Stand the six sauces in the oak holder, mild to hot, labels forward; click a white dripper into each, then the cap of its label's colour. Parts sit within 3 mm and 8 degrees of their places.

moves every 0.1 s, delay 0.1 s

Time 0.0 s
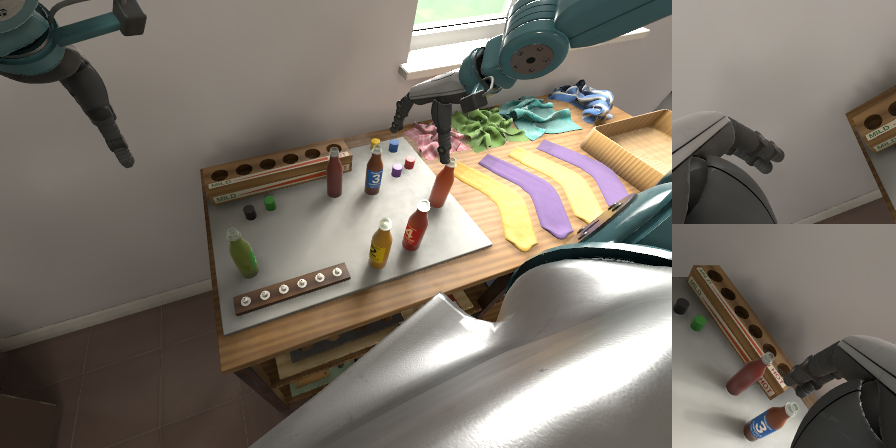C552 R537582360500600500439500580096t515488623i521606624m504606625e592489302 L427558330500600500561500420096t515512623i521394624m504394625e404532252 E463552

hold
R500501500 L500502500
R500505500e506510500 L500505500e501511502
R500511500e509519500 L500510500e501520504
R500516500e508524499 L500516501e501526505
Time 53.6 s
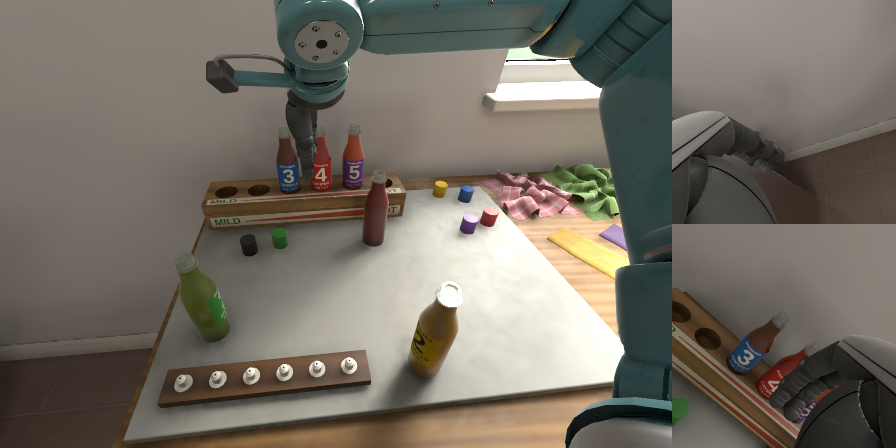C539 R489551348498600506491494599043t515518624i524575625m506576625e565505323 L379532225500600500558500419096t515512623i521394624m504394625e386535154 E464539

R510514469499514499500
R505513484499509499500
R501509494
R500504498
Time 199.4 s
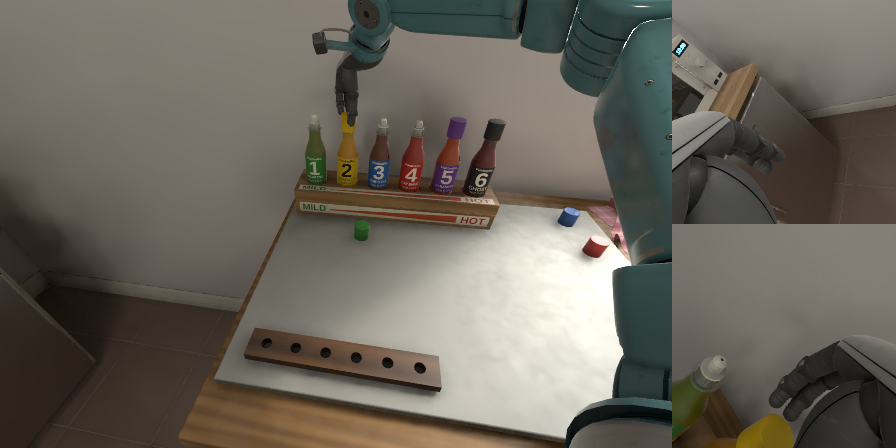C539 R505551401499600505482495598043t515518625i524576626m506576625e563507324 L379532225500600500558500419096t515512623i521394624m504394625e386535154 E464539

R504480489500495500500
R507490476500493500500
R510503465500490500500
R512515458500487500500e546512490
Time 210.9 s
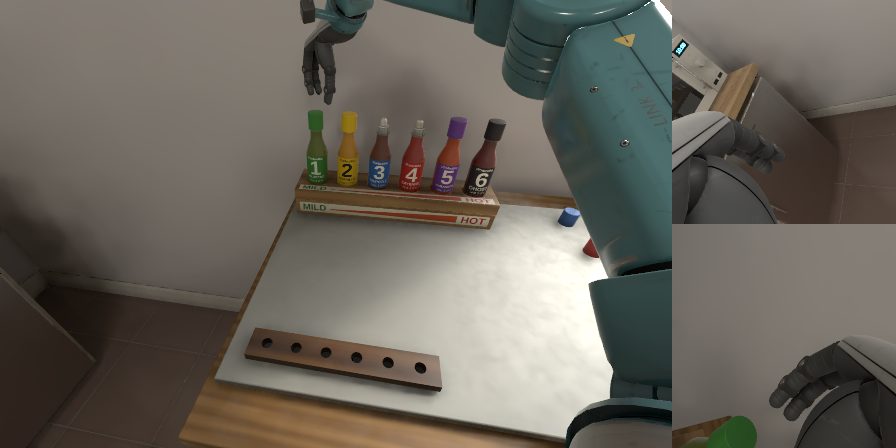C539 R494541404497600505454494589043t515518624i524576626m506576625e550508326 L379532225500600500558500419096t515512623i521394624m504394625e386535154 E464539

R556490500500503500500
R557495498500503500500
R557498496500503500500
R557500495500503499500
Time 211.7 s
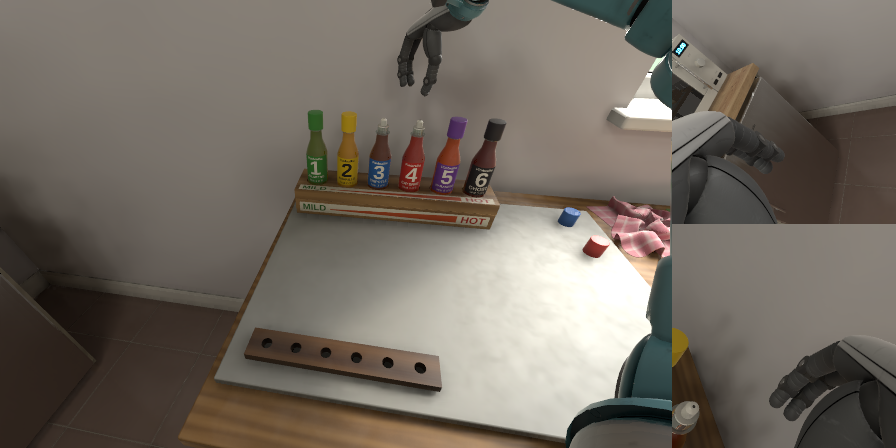C539 R538538402497600505461494592043t515518624i524576626m506576625e585511318 L379532225500600500558500419096t515512623i521394624m504394625e386535154 E464539

R556508491500503499500
R556509491499503500500
R555510490499503500500
R555511489500503499500
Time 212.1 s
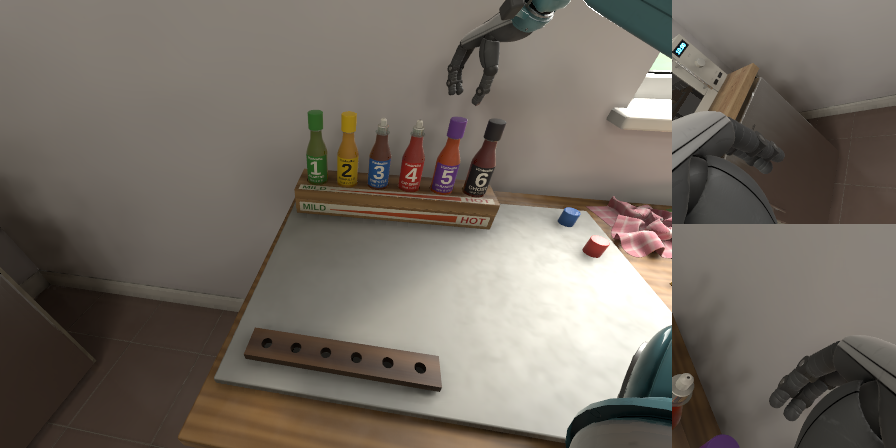C539 R565541398497600505466494594043t515518624i524576626m506576625e599520312 L379532225500600500558500419096t515512623i521394624m504394625e386535154 E464539

R555513489500503499500
R555514489500504500500
R554516489500504500500
R553518489499503499500
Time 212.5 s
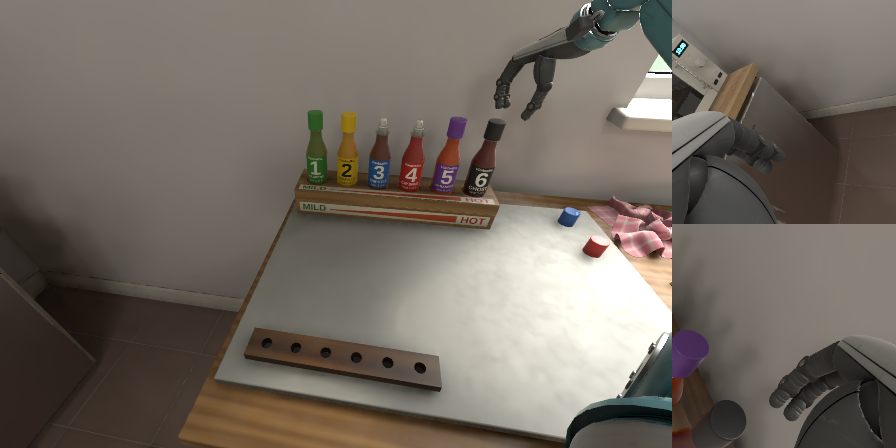C539 R587547393497600506470494595044t515518624i524576626m506576625e608535308 L379532225500600500558500419096t515512623i521394624m504394625e386535154 E464539

R553520490499503499500e505527495
R552523489500504499500
R551527489500504499500
R548531490500503499500
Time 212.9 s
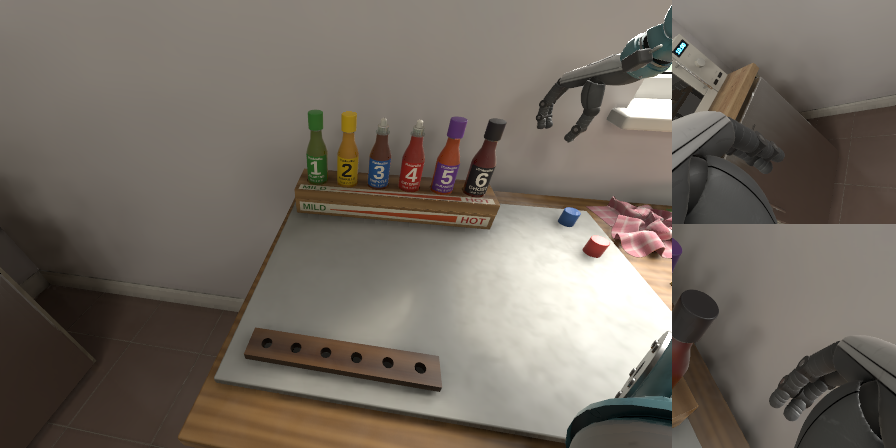C539 R609556389498600506475494597044t515518624i524576626m506576625e610548305 L379532225500600500558500419096t515512623i521394624m504394625e386535154 E464539

R545535491499503499500
R540540493499503499500
R534544494500503499500
R526547495500503499500
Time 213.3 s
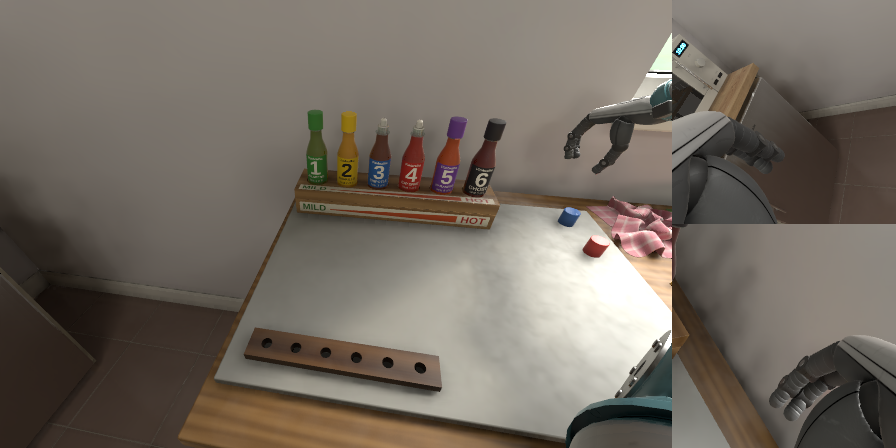C539 R627572385498600505478495598044t515518624i524576626m506576625e610558303 L379532225500600500558500419096t515512623i521394624m504394625e386535154 E464539

R518548497
R510541499500502499500
R504529500
R501516500
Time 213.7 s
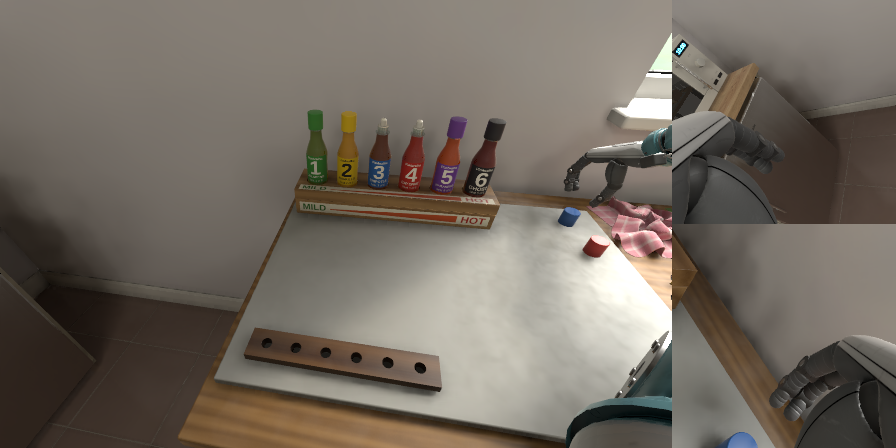C539 R633590384499600505482495598044t515518624i524576626m506576625e609567300 L379532225500600500558500419096t515512623i521394624m504394625e386535154 E464539

hold
R500501500
hold
hold
R500508500
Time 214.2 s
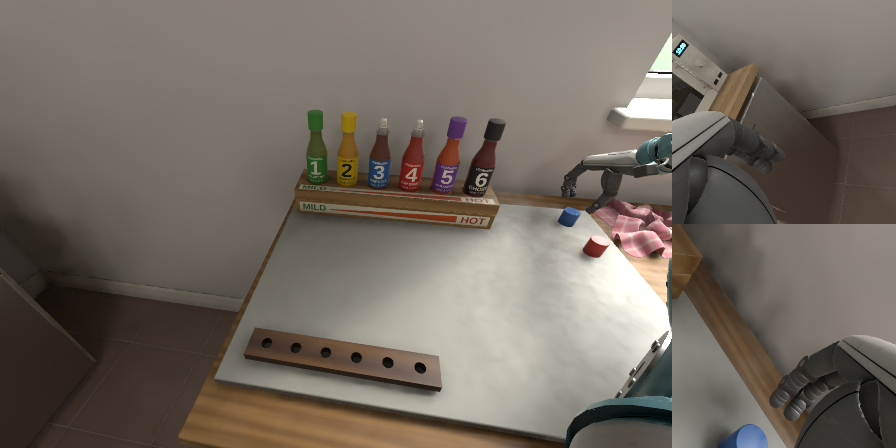C539 R634593384499600505482495598044t515518624i524576626m506576625e609569300 L379532225500600500558500419096t515512623i521394624m504394625e386535154 E464539

R499517500
R499521500e499508495
R500519500
R500512500
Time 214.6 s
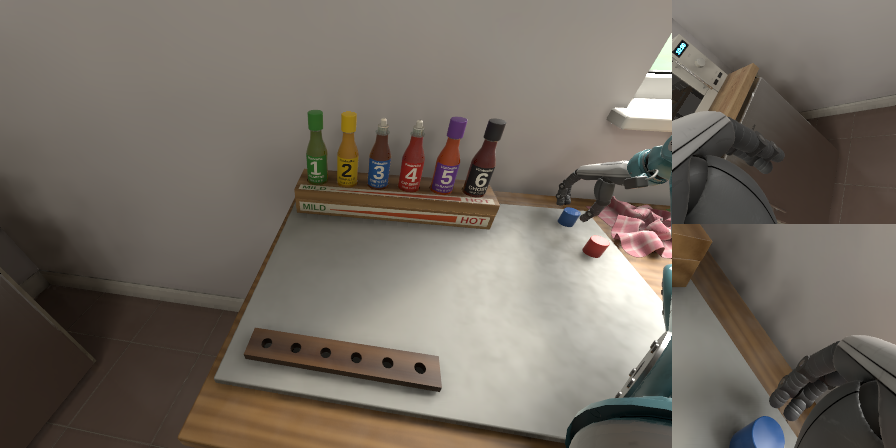C539 R633599384499600505482495598044t515518624i524576626m506576625e608572299 L379532225500600500558500419096t515512623i521394624m504394625e386535154 E464539

R500505500
hold
Rt501503500i500497500m500497500
Rt501505500i500494500m500495500
hold
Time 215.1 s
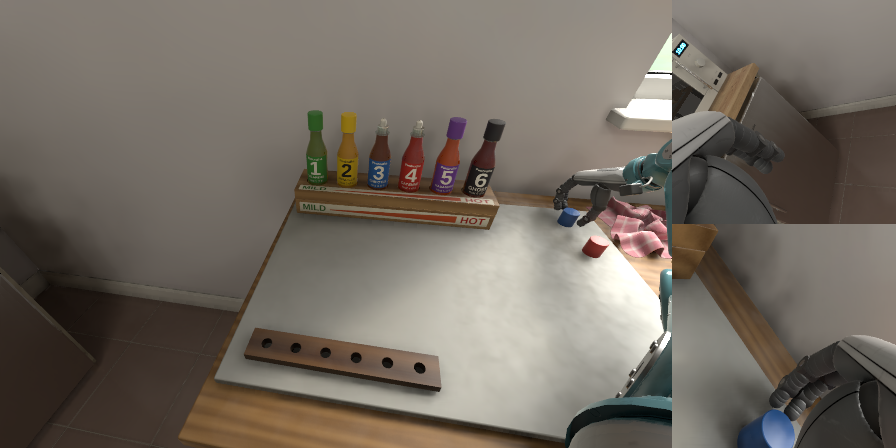C539 R633602384499600505482495598043t515518624i524576626m506576625e608573298 L379532225500600500558500419096t515512623i521394624m504394625e386535154 E464539

Rt500504500i500494500m500495500
Rt500504500i500494500m500495500
Ri500494500m500495500
Rt500504500i500494500m500495500
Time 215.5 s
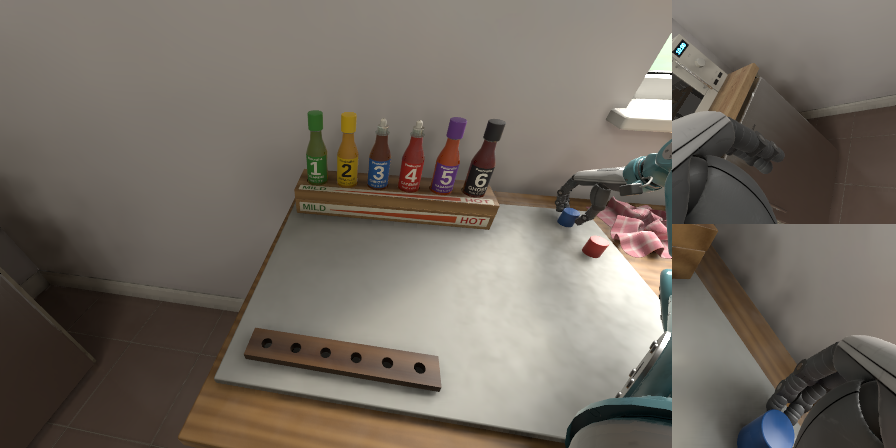C539 R633602384499600505482495598032t515522624i524569626m506570625e608573298 L379532225500600500558500419096t515512623i521394624m504394625e386535154 E464539

Rt500499500i500499500m500495500
Rm500495500
Rt500503499i499496499m500499499
Rt500510498i499494498m500499498
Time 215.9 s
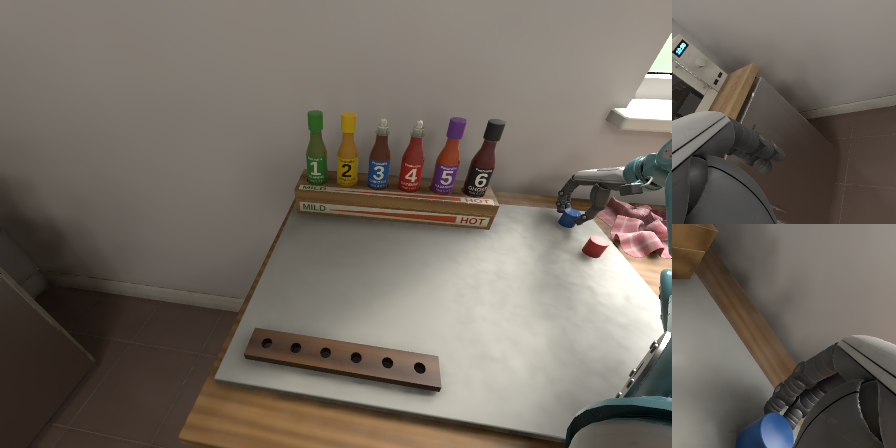C539 R633602384499600505482495598028t515522625i524566626m506564626e608573298 L379532225500600500558500419096t515512623i521394624m504394625e386535154 E464539

Rt501513498i499493499m500498499
Rm500497499
Rt501510498
Ri499493498
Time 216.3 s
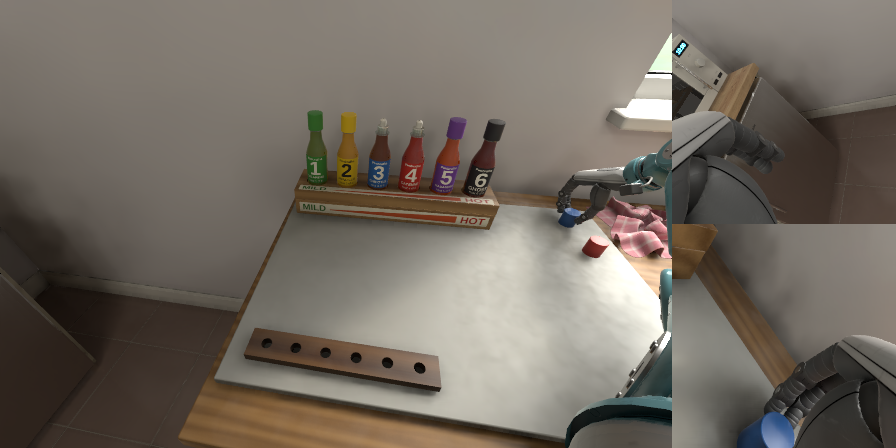C539 R633602384499600505482495598025t515525624i524565626m506565625e608573298 L379532225500600500558500419096t515512623i521394624m504394625e386535154 E464539

Rt501510498
Rm500496499
hold
R500496500
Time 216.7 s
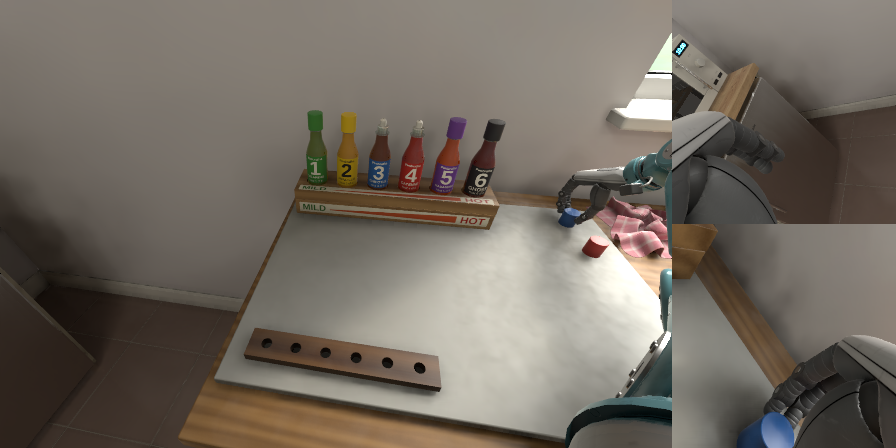C539 R633602384499600505482495598025t515525624i524564626m506565625e608573298 L379532225500600500558500419096t515512623i521394624m504394625e386535154 E464539

R500489500t501511498i499493498m500496498
R494478497
R484468491
R474463485t501512497
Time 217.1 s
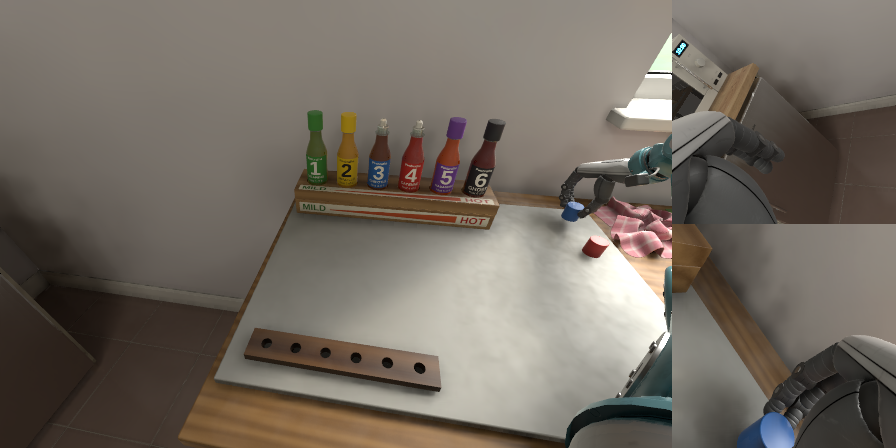C539 R632595383499600506482494598025t515524624i524564626m506564625e609572298 L379532225500600500558500419096t515512623i521394624m504394625e386535154 E464539

R465463481t502513497i499493498m500496499
R459465479t502514497i499492498
R455468480
R452469483m500495498
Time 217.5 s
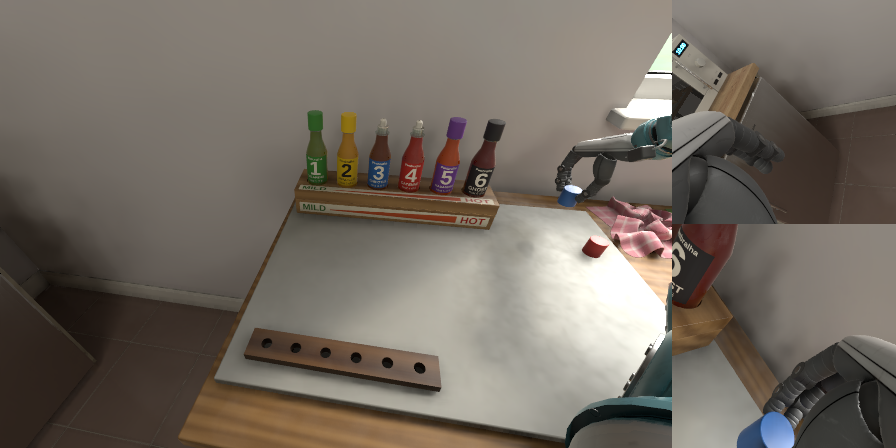C539 R617580375500600506482494598025t515525624i524564626m506565625e609576295 L379532225500600500558500419096t515512623i521394624m504394625e386535154 E464539

R450471486
R448471489
R447473493
R447473497
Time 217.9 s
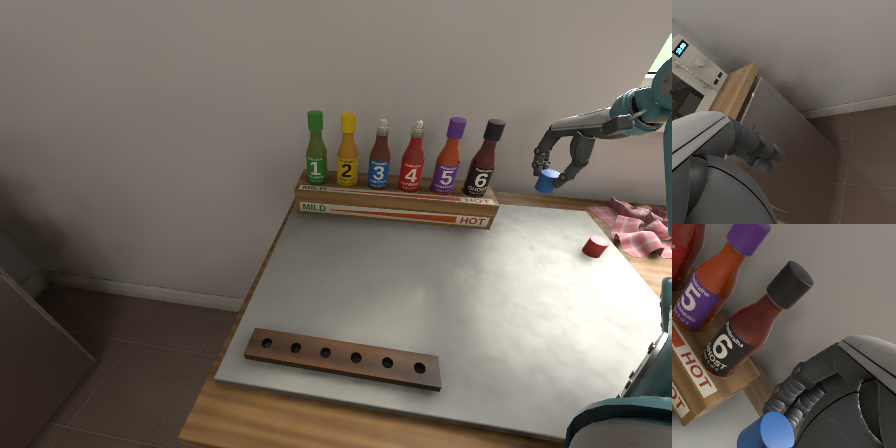C539 R596568370500600506482494598024t516525624i525564626m506565625e608575297 L379532225500600500558500419096t515512623i521394624m504394625e386535154 E464539

R446474501
R446475506e504463515
R446477510e504452515
R447478514
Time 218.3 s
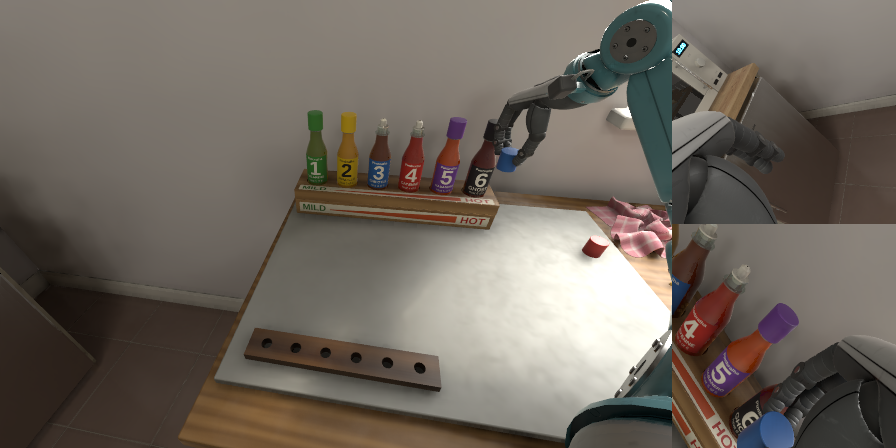C539 R577558370500600505482495598024t516525624i525564626m506565625e609564303 L379532225500600500558500419096t515512623i521394624m504394625e386535154 E464539

R447479518
R449481522
R450483525
R451484529
